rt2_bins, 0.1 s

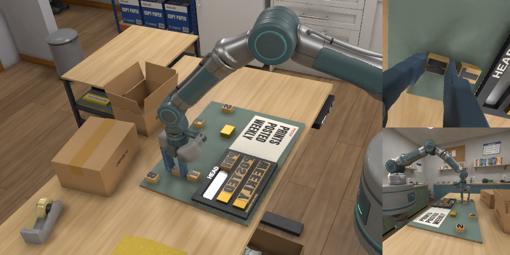R 697 -75 29, 1 0 -100, -95 30 -1, 35. Base. Camera 362 856 982, 23 -75 -62, -97 -21 -10

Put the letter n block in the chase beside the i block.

0 125 128 137 128 128 128 184 128 128 128
